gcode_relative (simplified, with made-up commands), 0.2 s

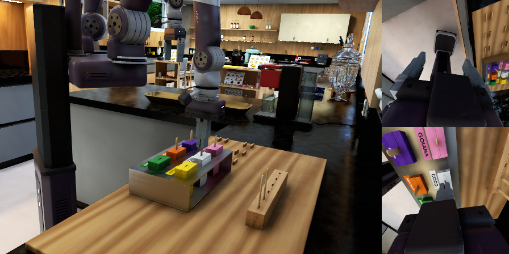R 161 -471 144, 0 1 -100, 50 -87 -1, 1. L 348 38 337, 0 0 -100, 0 -100 0, 94. Base. Camera -300 -1109 404, 53 80 -27, 84 -54 6

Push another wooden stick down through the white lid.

T1 G91 G1 X-0.1 Y1.1 Z-9.7 A0.0 B0.0 C0.0 S0.0
T2 G91 G1 X0.3 Y0.4 Z-0.1
